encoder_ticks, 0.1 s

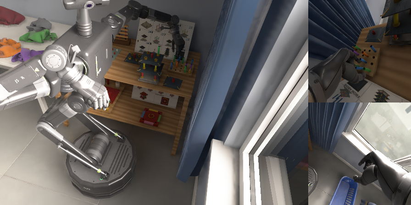R joints 77 120 -23 141 121 -81 29, 207 -335 1161, 1 -1 -100, 100 8 1, 23, tips 15 20 125, 15 73 125, 7 44 74, -10 40 66, -22 39 59. L joints 73 86 -90 61 138 -66 -88, 371 613 862, 0 0 -100, -69 72 0, 22, tips 15 -21 124, 15 -73 125, 6 -43 74, -10 -40 66, -22 -39 59. Torso joints 281. Base. Camera 500 -852 1757, -12 70 -70, 97 24 8
2922,3409,1791,3648,3421,1122,2383,23,15,20,125,15,73,125,7,44,74,-10,40,66,-22,39,59,2876,3031,1028,2739,3616,1297,1048,22,15,-21,124,15,-73,125,6,-43,74,-10,-40,66,-22,-39,59,281,0,0,2048

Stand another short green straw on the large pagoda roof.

2922,3409,1791,3648,3421,1122,2383,23,15,20,125,15,74,125,7,44,74,-10,40,66,-21,39,59,2868,3027,1025,2735,3625,1304,1039,21,15,-23,124,15,-71,125,6,-43,74,-10,-40,65,-21,-40,59,281,0,0,2048
